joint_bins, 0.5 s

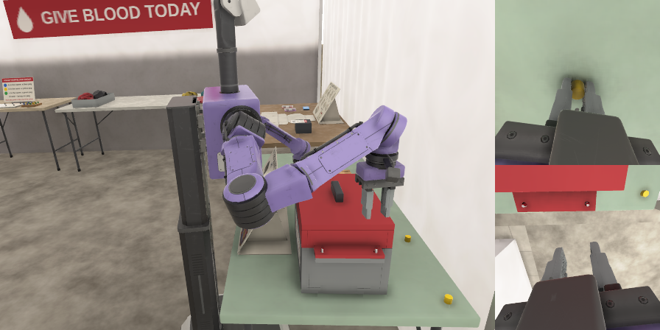R joints 146 107 50 120 -39 -142 -16, 360 -460 317, 0 0 -100, 100 -1 0, 36. L joints 28 71 116 111 -99 -78 -36, 378 329 16, 0 0 -100, -99 17 0, 19. Torso joints 780. Base. Camera -1 -1137 724, 8 93 -36, 99 -10 -5

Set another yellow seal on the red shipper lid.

128 128 128 128 128 128 128 97 136 136 129 144 139 115 139 0 128 128 128 128
